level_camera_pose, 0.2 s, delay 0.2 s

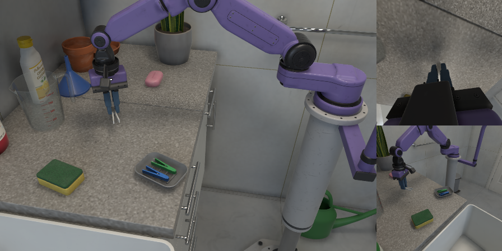R -216 549 792, 0 100 0, 94 0 33, 11. Camera 611, 0 61 79, 100 -1 0
R446637448500600500594500533011

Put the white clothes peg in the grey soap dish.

R461634426500600500580500559000
